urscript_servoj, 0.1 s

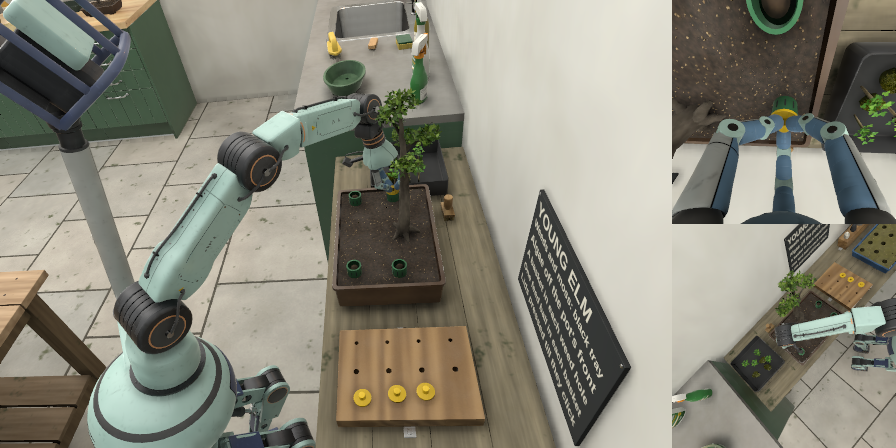R joints -17 40 53 -16 70 -8, 638 139 129, 18 -16 -97, 87 49 8, 7, tips 0 -10 144, 7 7 144, -13 7 147. Torso joints 160. Base. Camera 118 -694 911, 28 68 -68, 87 -47 -12
servoj([-0.2976, 0.6921, 0.9251, -0.2821, 1.2192, -0.1354])
rq_move(242)
set_thumb([0.000, -0.010, 0.144])
set_index([0.007, 0.007, 0.144])
set_middle([-0.013, 0.007, 0.147])
set_torso([0.160])
set_base([0.000, 0.000, 0.0000])

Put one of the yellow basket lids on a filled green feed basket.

servoj([-0.2975, 0.6886, 0.9330, -0.2824, 1.2176, -0.1322])
rq_move(239)
set_thumb([0.000, -0.013, 0.144])
set_index([0.009, 0.008, 0.144])
set_middle([-0.014, 0.008, 0.147])
